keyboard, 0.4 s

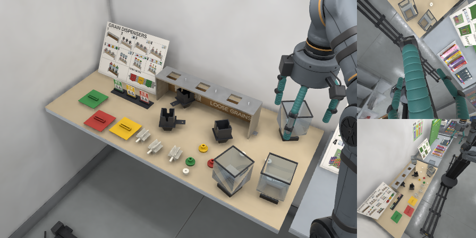R 290 575 595, 0 100 0, 54 0 84, 128. Base. Camera 1164, 0 69 72, 100 1 0

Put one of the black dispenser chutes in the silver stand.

B 21 0 -3.0
